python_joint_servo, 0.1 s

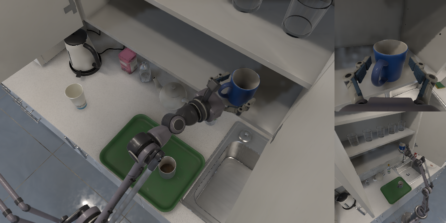R joints 9 18 47 -45 13 -134, 625 -132 588, 94 -30 -15, -30 -95 0, 96. Camera 144 -241 1249, 38 30 -87, 61 -79 0
arm.servo_j([0.150, 0.317, 0.814, -0.788, 0.221, -2.340])
arm.gripper.move(0.096)

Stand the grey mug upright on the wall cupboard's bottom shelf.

arm.servo_j([0.129, 0.136, 0.867, -0.810, 0.247, -2.274])
